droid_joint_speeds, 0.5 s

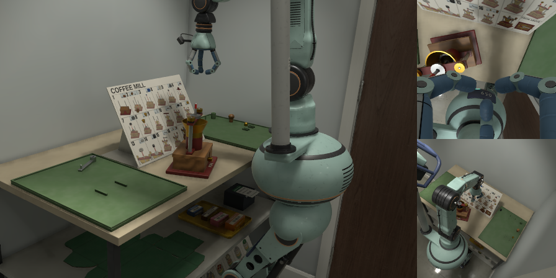R joints -6 -8 122 0 60 113, 322 37 314, -1 1 -100, -28 -96 0, 27, tips 0 -23 132, 18 10 132, -19 11 132. Torso joints 287. Base. Camera -533 1267 563, 52 -79 -32, -82 -56 6

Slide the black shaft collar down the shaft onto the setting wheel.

[0.56, 0.32, -0.40, 0.09, 0.08, -0.26, 0.77, 0.000, 0.000, 0.000, 0.000, 0.000, 0.000, 0.000, 0.000, 0.000, 0.000, 0.000, 0.000, 0.000]
